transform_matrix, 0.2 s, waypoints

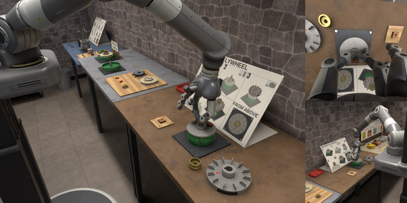R 605 -296 120, -11 10 -99, -2 99 11, 1, tips 0 -15 175, 30 94 176, 0 10 177, -30 105 172. Base. Camera 135 -928 606, 35 81 -47, 90 -43 -6
matrix: -0.994 -0.021 -0.110 0.605 -0.033 0.994 0.103 -0.296 0.107 0.106 -0.989 0.120; gripper: 0.001; thumb: 0.000 -0.015 0.175; index: 0.030 0.094 0.176; middle: 0.000 0.010 0.177; ring: -0.030 0.105 0.172
base: 0.000 0.000 0.000

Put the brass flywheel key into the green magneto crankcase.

matrix: -0.987 -0.016 -0.160 0.606 -0.032 0.994 0.100 -0.296 0.158 0.104 -0.982 0.121; gripper: 0.000; thumb: 0.000 -0.009 0.173; middle: 0.000 -0.003 0.172; ring: -0.030 0.108 0.170
